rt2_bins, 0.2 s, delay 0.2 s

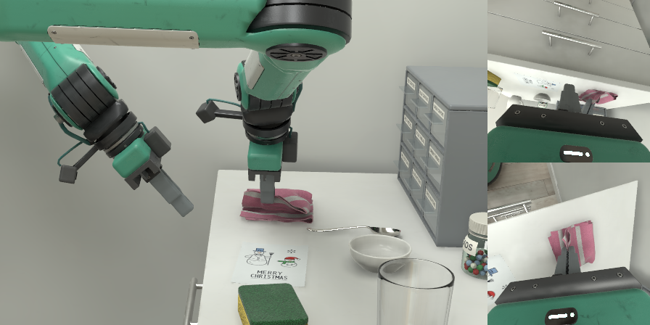R 654 -226 41, 32 26 -91, 70 58 41, 2. L 496 -209 52, 49 -43 -76, 67 74 0, 0. Camera -222 -1051 440, 68 68 -28, 71 -70 2

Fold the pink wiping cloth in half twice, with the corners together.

0 127 127 123 129 125 128 254 128 128 128 128 128 128 254
